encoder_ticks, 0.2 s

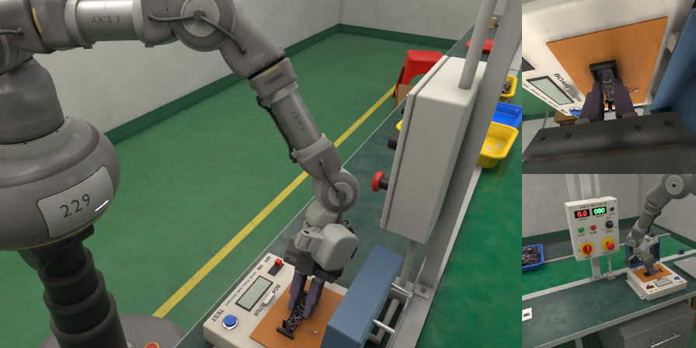R joints -29 79 -14 69 -12 44 125, 570 120 66, 0 -41 -91, 100 0 0, 20. Torso joints 254. Camera 771 -321 661, -46 70 -55, 83 55 0
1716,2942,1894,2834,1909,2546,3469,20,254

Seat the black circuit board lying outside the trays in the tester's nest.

1716,2943,1894,2833,1909,2546,3469,35,254
